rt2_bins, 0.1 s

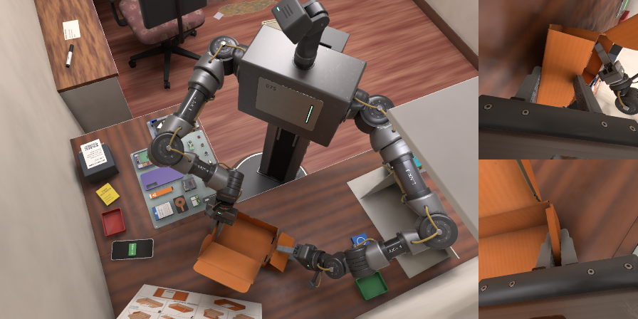R 521 -70 31, 60 3 -80, 4 -100 -1, 10. L 482 189 55, 3 -80 -60, 3 -60 80, 52. Base. Camera 835 136 1352, -42 -18 -89, -44 90 3

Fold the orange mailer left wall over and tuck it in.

0 128 128 128 128 128 128 255 128 119 132 140 128 127 139 128 128 128
